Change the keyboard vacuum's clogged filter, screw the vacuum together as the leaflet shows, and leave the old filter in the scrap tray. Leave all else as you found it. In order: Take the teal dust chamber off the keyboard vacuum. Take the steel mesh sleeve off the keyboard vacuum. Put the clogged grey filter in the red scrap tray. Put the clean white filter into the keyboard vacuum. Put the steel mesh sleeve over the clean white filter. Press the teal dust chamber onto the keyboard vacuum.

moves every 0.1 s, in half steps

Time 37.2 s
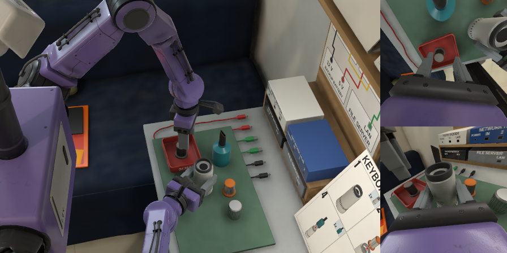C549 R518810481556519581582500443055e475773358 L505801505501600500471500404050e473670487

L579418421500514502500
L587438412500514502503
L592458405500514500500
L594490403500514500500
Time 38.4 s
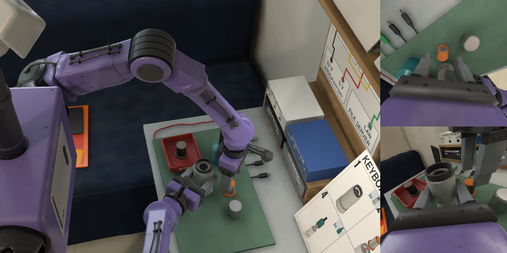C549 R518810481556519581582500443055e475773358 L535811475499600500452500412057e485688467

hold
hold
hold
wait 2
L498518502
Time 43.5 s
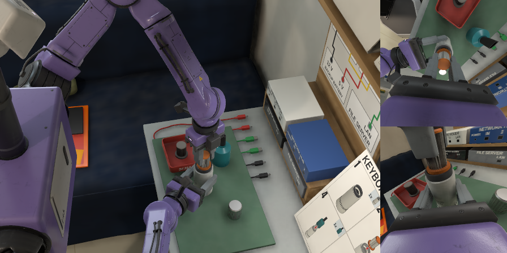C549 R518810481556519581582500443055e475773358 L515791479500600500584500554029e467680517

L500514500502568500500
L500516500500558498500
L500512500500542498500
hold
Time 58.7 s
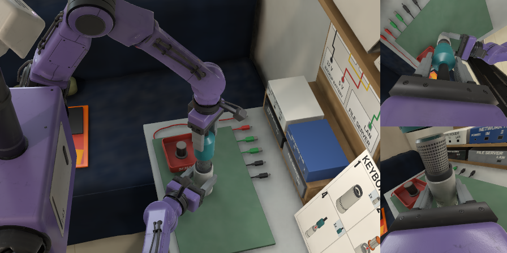C549 R518810481556519581582500443055e475773358 L516772479500600500443500418053e457658468

L500532496
L500550496
L500558498500502498500
L500552500500508498500
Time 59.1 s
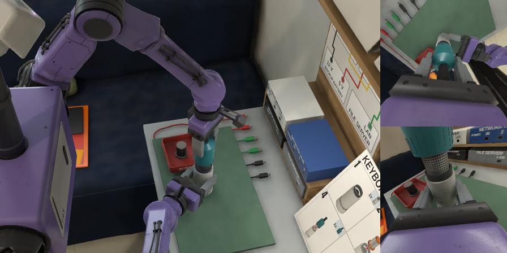C549 R518810481556519581582500443055e475773358 L516779478500600500442500418053e462660468

L500538500500518498500
L500524500500540500500
L498514500500562500500
L498510500500580500500
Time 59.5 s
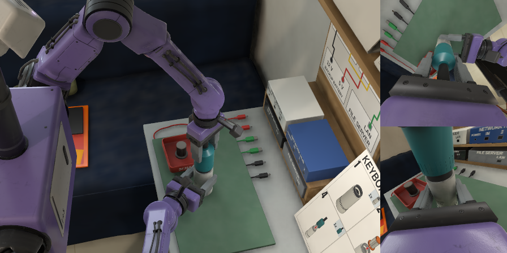C549 R518810481556519581582500443055e475773358 L516784478500600500428500431053e465663470

L498508500500590500500
L500508498500594500500
L500506500500596500500
L500504500500608500500e503504556
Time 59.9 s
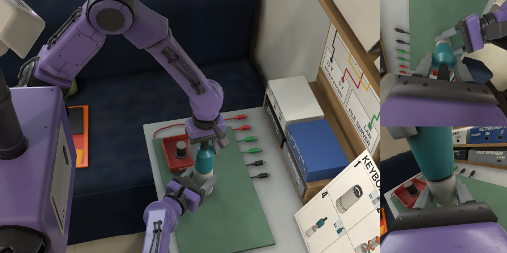C549 R518810481556519581582500443055e475773358 L516786478500600500403500476053e466663477

L500502500500622500500
L500502500498632500500
L500502500498638500500
L500502500498640500500e499516578
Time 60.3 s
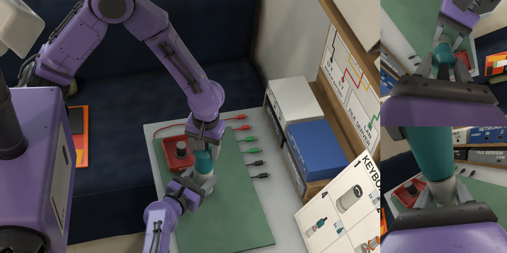C549 R518810481556519581582500443055e475773358 L515786478500600500411500546053e466663487

L500502500500640500500
L500502500500640500500
L500502500500640500500e497530583
L500502500500642502500
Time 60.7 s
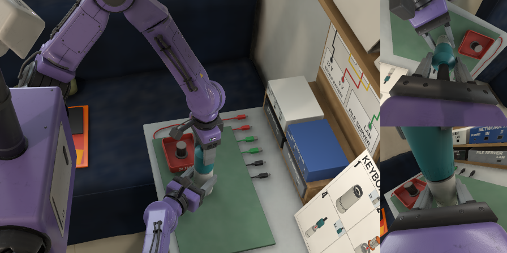C549 R518810481556519581582501443055e475773358 L515786478501600500472500596053e465667499

L500502500500642502500
L500502500500642502500
L500502500500640500500
L500502500500640500500e496548571
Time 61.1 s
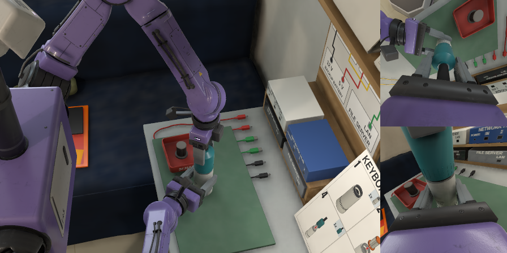C549 R518810481556519581582501443055e475773358 L515786479500600500550500586053e465673511

L502502500500640500500
L502502500500640500500
L502502500500642500500e495554555
L502502500500642500500
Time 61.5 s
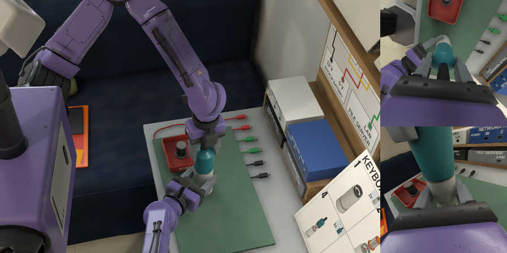C549 R518810481556519581582500443055e475773358 L515786479500600500597500524053e464681521

L502502498500642500500
L500502498498640500500
L500502498498640500500e493546537
L500502498498640500500
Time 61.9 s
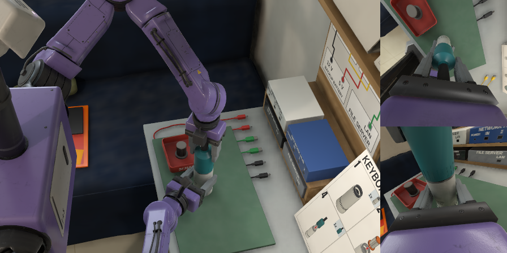C549 R518810481556519581582500443055e475773358 L516786479500600500584500446053e463688528

L500502498498642500500
L500502498500642500500e496542524
L500502498500642500500
L500502498500642500500
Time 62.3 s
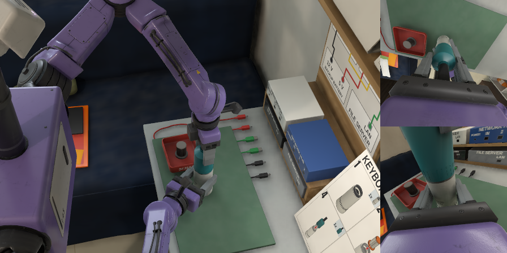C549 R518810481556519581582500443055e475773358 L516786479500600500519500402053e462695532

L500502498500638500500
L500502498500626500500e497530514
L500500498500606500500
L500500500500570500500
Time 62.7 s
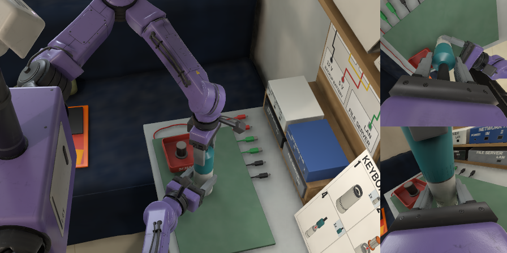C549 R518810481556519581582500443055e475773358 L516787478500600500449500414053e462700534

L500500500500538500514
hold
hold
hold
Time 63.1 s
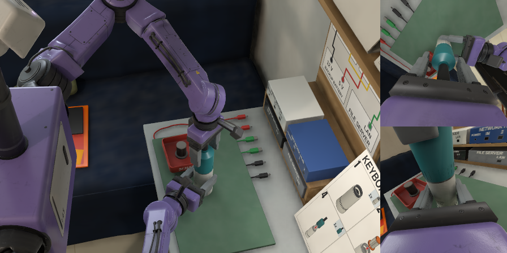C549 R518810481556519581582500443055e475773358 L516787478500600500435500424067e462701535

L498500500500494500500
L498500500500462500500
L500500500500424500500
L500500500500390500500e503480490
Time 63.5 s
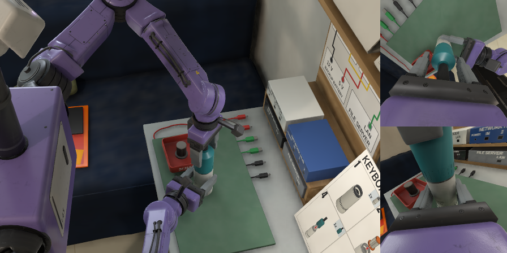C549 R518810481556519581582500443055e475773358 L516787478500600500449500414067e462699534

L500500500500372500500
L500500500500364500500
L500500500500362500500
L500500500500360500500e504468482
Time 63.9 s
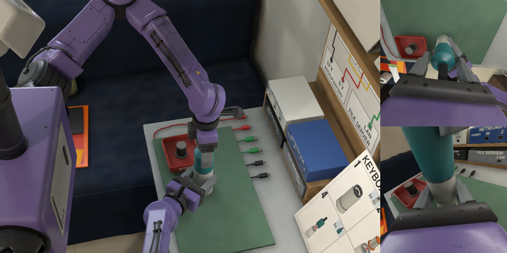C549 R518810481556519581582500443055e475773358 L515787478500600500521500402067e462695532

L500498500500360500500
L500498500500360500500
L500500500500360500500e505460471
L500500500500360500500
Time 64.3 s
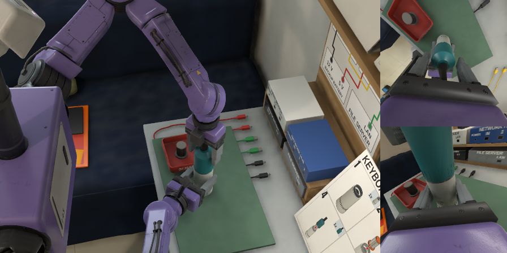C549 R518810481556519581582500443055e475773358 L516787478500600500585500447067e463689528

L500500500500360500500
L500498500500360500500e505456461
L500498500500360500500
L500500500500360500500
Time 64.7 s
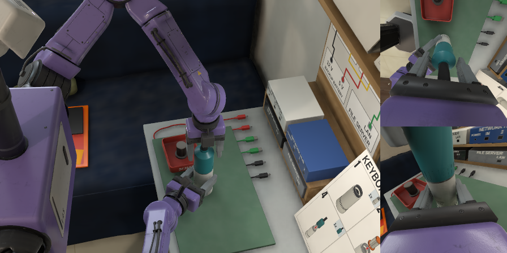C549 R518810481556519581582500443055e475773358 L515787478500600500597500524067e464681522

L500500500500360500500e505454447
L500500500500360500500
L500498502500360500500
L500498502500360500500e504458435
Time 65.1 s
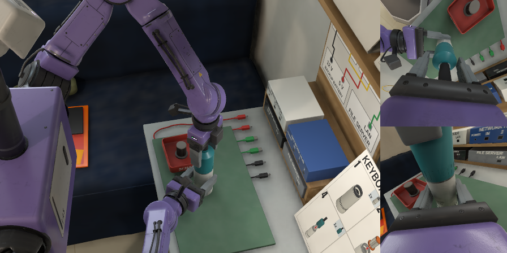C549 R518810481556519581582500443055e475773358 L515787478500600500550500586067e465673512

L500498500500360500500
L500500500500368500500
L500500500500382500500
L502498500500418500500
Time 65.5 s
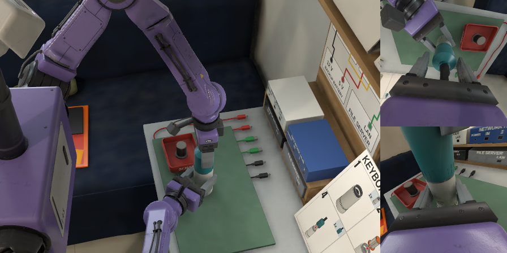C549 R518810481556519581582500443055e475773358 L515787478500600500476500597067e466668501

hold
hold
hold
hold
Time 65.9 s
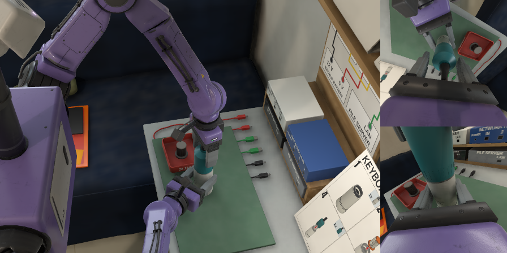C549 R518810481556519581582500443055e475773358 L516786478500600500458500591067e466666497

L498500500500500500500
L498500500500500500460
L498500500498498500460
L500500500498518500460e498506520
L500500498498554500490
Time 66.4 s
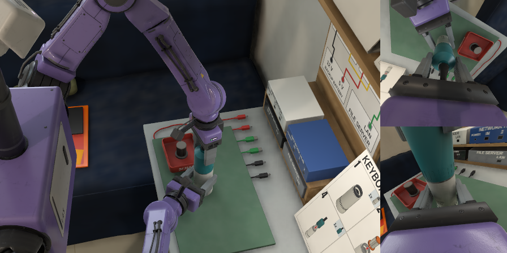C549 R518810481556519581582500443055e475773358 L515786479500600500460500591054e466667498

L500502498500592500490
L500502498500620498490e496532569
L500502500498634500500
L500502500498638500500
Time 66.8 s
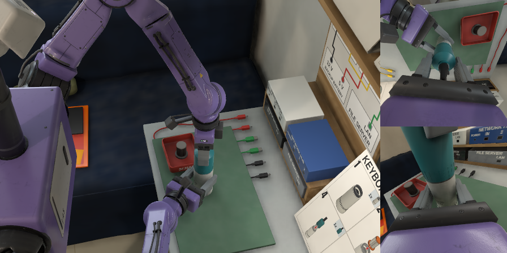C549 R518810481556519581582500443055e475773358 L515787478500600501518499598053e465671507

L500502500498640500500
L500502500498640500500e494550569
L500502498500642500500
L500502498498640500500
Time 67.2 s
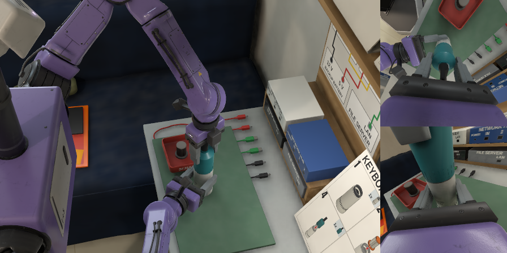C549 R518810481556519581582500443055e475773358 L515787479500600500583500555053e464678518

L500502498498642500500e493554553
L500502498498640500500
L500502498498642500500
L500502498498640500500e493548539
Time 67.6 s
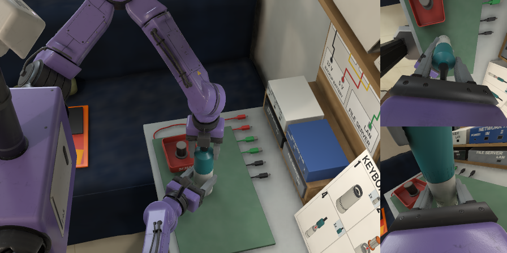C549 R518810481556519581582500443055e475773358 L515787479500600500598500478053e463686526

L500502498498642500500
L500502498500642500500
L500502498500638500500e495542529
L500502500500634500500
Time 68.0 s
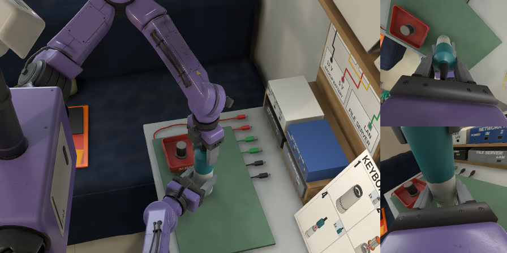C549 R518810481556519581582500443055e475773358 L515787478500600500552500415053e463693531

L500502500498622500500
L500502500498608500500
L500502500500594500500
L500502498500588500500
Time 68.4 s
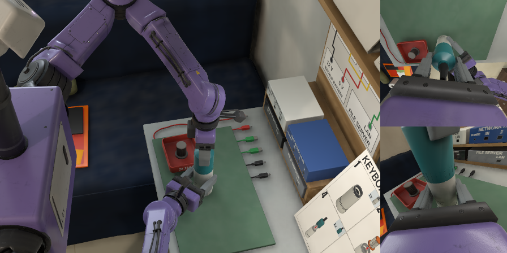C549 R518810481556519580582500442055e475773358 L515787479500600500490500400053e462697533

L500502498500582500500e497522510
L500502500500574500500
L498500500500558500500
hold
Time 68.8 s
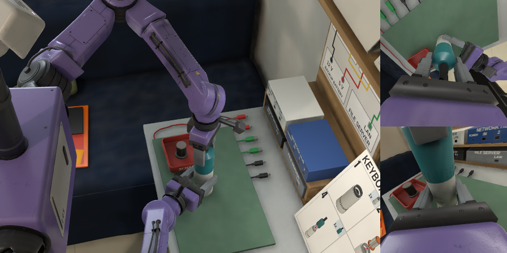C549 R518810481559519579580500440055e474774359 L515787478500600500453500412054e462700534

hold
hold
hold
hold
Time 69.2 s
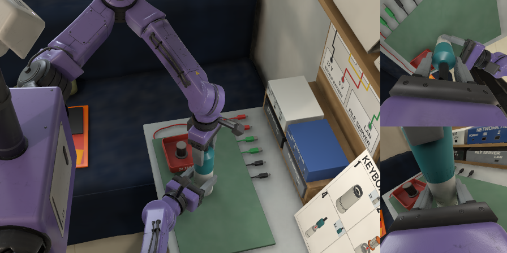C549 R518810481558519579580500441055e475774359 L515787479500600500448500415053e462700535

R498500502500494500519 L500500498500506500517
hold
hold
hold
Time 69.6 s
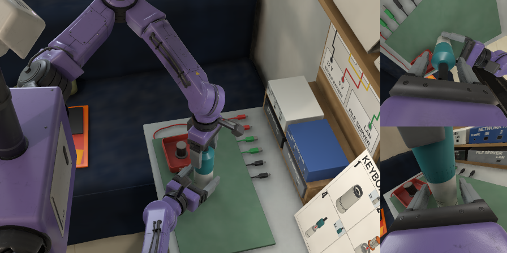C549 R518810481557519580582500442074e475773359 L515787478500600500446500416070e462700535

R493498491500498500506 L500486500498502500509
R482494474 L500462500
R470490456500498500506 L500436500500500500508
R463486447e492504438 L500416500
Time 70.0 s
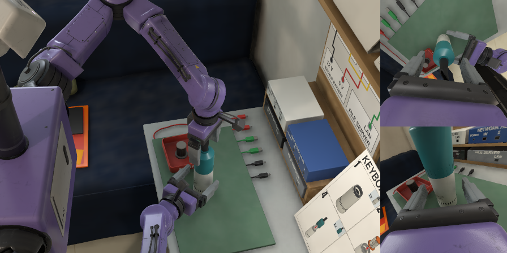C549 R515809477556519581582500443086e475773354 L515781479500600499446500416087e460699535

R458480437500500500505 L500402498500500500504
R452474430 L500392498500500500500
R452468430500500500503 L498394500500500500503
R454468434 L498402502e480472498
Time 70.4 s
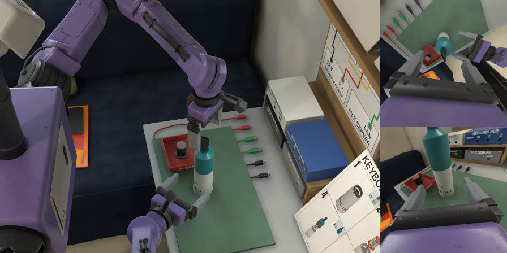C549 R507805466556520581582500443094e474773342 L515764478501600499446500416094e456693536

R465474451 L500424500
R479486470 L500454500
hold
hold
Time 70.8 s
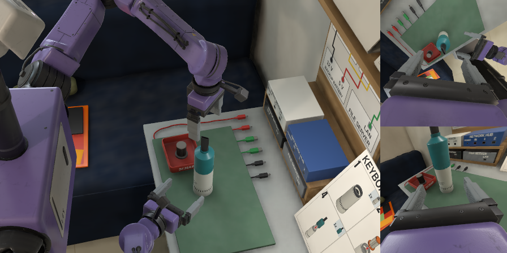C549 R503803461556520581582500443094e473772335 L515756478500600499446500416094e454690535

hold
hold
hold
hold
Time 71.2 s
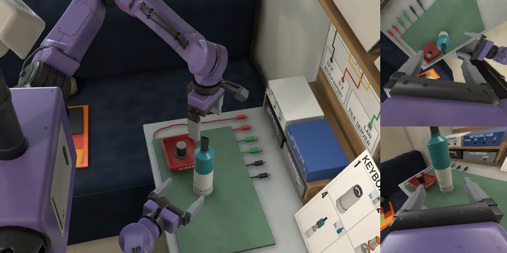C549 R503803461556519581582500443094e473772335 L515756479500600500446500416094e454690535

hold
hold
hold
hold
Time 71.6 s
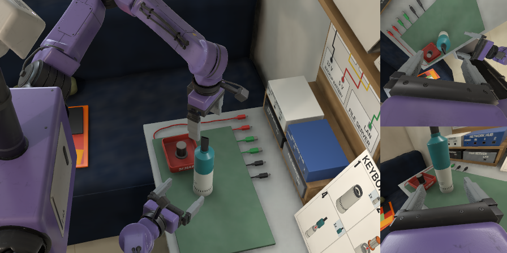C549 R503803461556519581582500443094e473772335 L515756479500600500446500416094e454690535

done
